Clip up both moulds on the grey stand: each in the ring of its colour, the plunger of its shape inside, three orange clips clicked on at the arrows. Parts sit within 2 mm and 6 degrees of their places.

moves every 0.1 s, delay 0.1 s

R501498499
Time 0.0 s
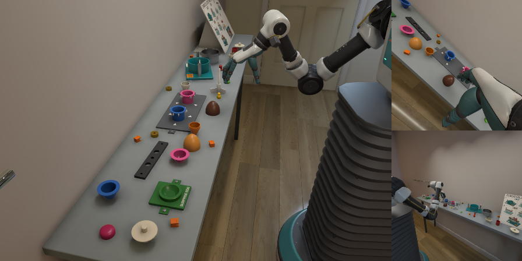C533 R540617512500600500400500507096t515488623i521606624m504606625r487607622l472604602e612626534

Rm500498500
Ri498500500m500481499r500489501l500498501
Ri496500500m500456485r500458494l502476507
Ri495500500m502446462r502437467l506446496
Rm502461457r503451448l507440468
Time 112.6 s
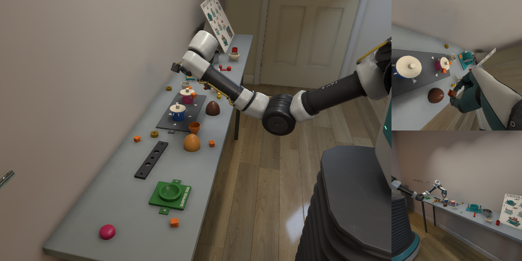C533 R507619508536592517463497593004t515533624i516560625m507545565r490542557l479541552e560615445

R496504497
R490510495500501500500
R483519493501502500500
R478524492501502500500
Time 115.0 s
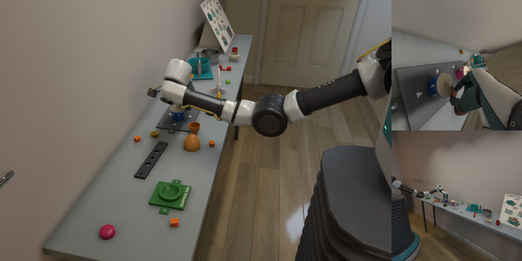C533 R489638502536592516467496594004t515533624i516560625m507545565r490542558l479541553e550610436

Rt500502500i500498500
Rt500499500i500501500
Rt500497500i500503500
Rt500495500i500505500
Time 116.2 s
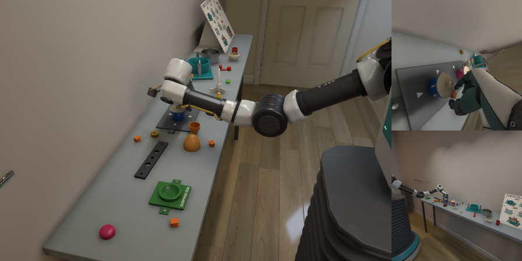C533 R490638502533593515467497594015t515526625i516568626m506544573r490540566l479538558e551611436

R516498502494502515500l500500501
R516498499494502516500
R513499492494502516500l500501501
R511499487494502516500
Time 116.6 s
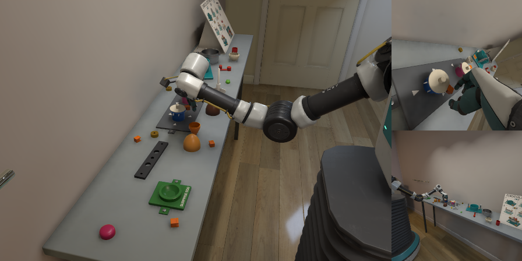C533 R494638502513599506470498595015t515526625i516568626m506544574r490540566l479539559e562620440

R506499488493502516500
R501498493494502514500
R495498495496501509500
R491498495498500504500
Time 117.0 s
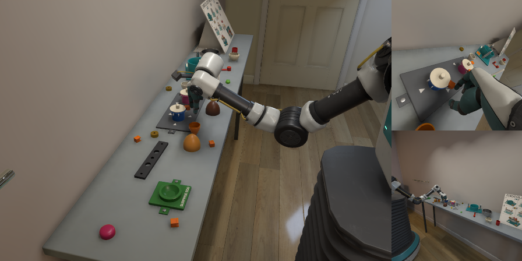C533 R495638499494600499472500596015t515526625i516568626m506544574r490540566l478539559e569624442

R489497493
R489497493
hold
Ri501497499
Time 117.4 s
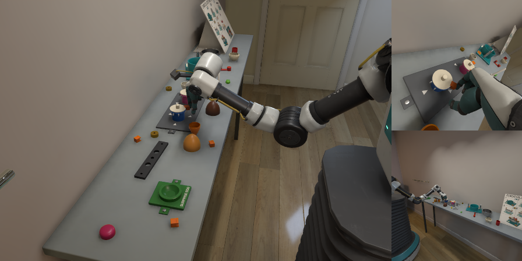C533 R493638498494600498474500597016t515526625i514570626m506544574r490540566l478539559e567623441

R496498498
R501498500i501496499
R505498502
R508495502
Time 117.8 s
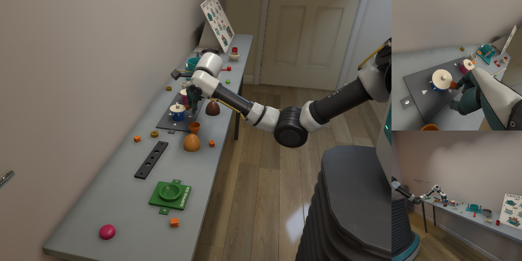C533 R494638498493600498473500596015t515526625i514569625m506544574r490540566l478539559e569624442

R508483502i501496500
R506473501i501498500
R503477501i500501500
hold
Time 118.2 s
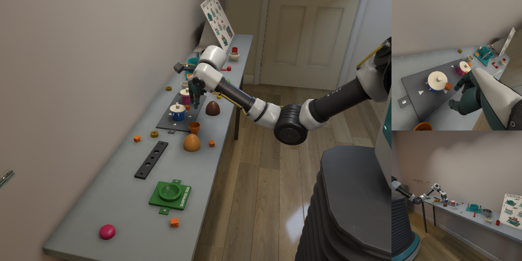C533 R496631499493600498472500596014t515526625i516566625m506544574r490540566l478539559e569623445

R501497499
hold
hold
R505497492501497499500t500498500i499502501
R508495485501493498500
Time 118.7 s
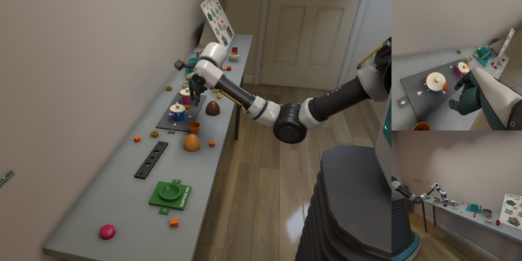C533 R496631499493600498472500596015t515526625i515567625m506544574r490540566l478539559e569623444

R510497481501488497500i500501500
R510498481502484496500
R510500481502481495500
R510500480503481495500
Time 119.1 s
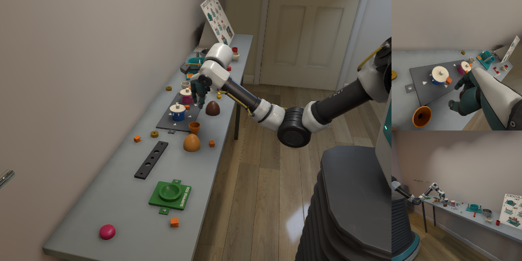C533 R500630492498600500455499589017t515524625i515569625m506544574r490540566l478539559e574627443

R510500480503481495500
R510501480503481496500
R510500481503481496500
R510501480504481496500
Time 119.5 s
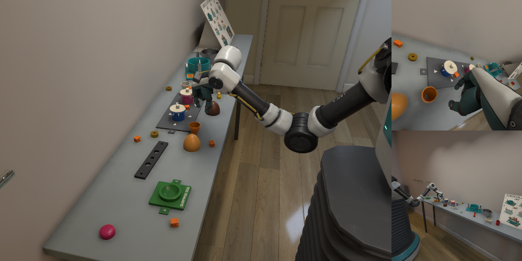C533 R504631485504600504433500574017t515524625i515569625m506544574r490540566l478539559e579630441

R510501480504480496500
R510502480504480497500
R510502480504481497500
R510502480505481497500
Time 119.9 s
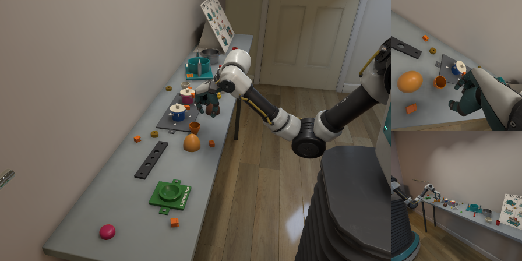C533 R508632478507599512416500554017t515524625i515569625m506544574r490540566l478539559e584634438

R510501479505481498500
R510502480505481498500
R510502480505481498500
R510503480505481499500
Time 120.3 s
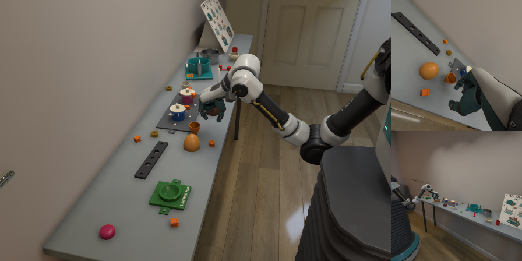C533 R511634470506598521404500529017t515524625i515569625m506544574r490540566l478539559e590637435

R510503479505481499500
R510504480505481499500
R509504480505481500500
R508505480505481500500
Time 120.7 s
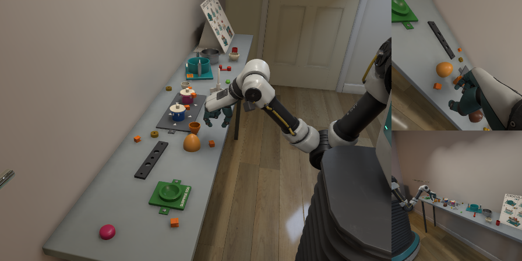C533 R515636463501596529400500503017t515524625i515569625m506544574r490540566l478539559e596639431

R504508483505482500500
R500509487504484501500
R499506492502489501500
hold
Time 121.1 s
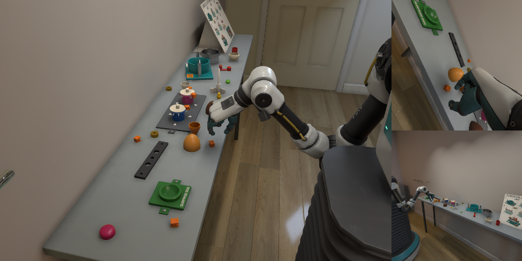C533 R516639457493594534402500479017t515524625i515569625m506544574r490540566l478539559e601641429

hold
hold
R495506499501499500500
R490514500501498500500
